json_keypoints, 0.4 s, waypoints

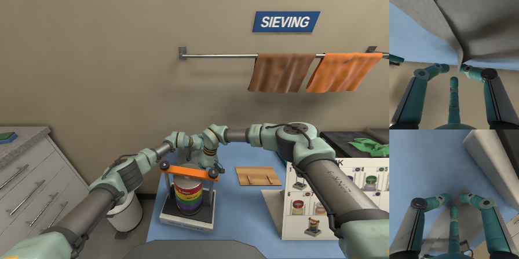R 544 -50 825, -10 11 -99, -4 99 11, 23, tips 0 -19 146, 17 10 147, -17 10 147. L 749 -52 843, 56 -55 -62, 17 81 -56, 23, tips 0 20 147, 17 -10 147, -17 -10 146. Base. Head 0 36. Camera 116 0 1421, 81 0 -59, 0 -100 0
{"right": {"points": [556.0, -62.8, 943.8, 545.1, -71.1, 822.7, 543.2, -28.6, 827.5], "thumb": [0.0, -19.4, 146.5], "index": [16.8, 9.8, 146.6], "middle": [-16.8, 9.6, 146.9]}, "left": {"points": [682.1, 14.0, 917.9, 752.6, -34.7, 831.2, 745.3, -69.4, 855.3], "thumb": [0.0, 19.5, 146.6], "index": [16.6, -9.7, 146.8], "middle": [-17.0, -9.9, 146.5]}, "base": [0.0, 0.0, 0.000], "head": [0.001, 0.627]}

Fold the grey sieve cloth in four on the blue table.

{"right": {"points": [558.1, -70.7, 977.8, 550.6, -82.6, 856.1, 545.4, -33.3, 861.8], "thumb": [0.0, -22.8, 146.5], "index": [20.2, 11.5, 146.6], "middle": [-20.1, 11.3, 146.9]}, "left": {"points": [678.6, 8.5, 952.5, 750.0, -34.4, 862.5, 739.4, -76.0, 887.8], "thumb": [0.0, 22.8, 146.6], "index": [20.0, -11.4, 146.8], "middle": [-20.2, -11.4, 146.4]}, "base": [0.0, -0.2, 0.000], "head": [0.001, 0.625]}
